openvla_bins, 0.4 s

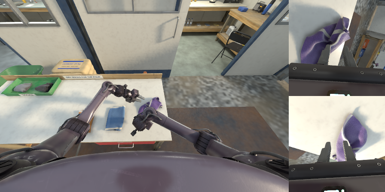R 15 182 715, 18 17 97, -80 -54 25, 30. L -23 29 780, 72 30 63, 67 -55 -50, 31. Base. Head 0 54. Camera 1595, 0 -58 -81

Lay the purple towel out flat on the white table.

107 130 134 135 143 155 69 138 129 134 147 160 161 71 128 128 128 128 128
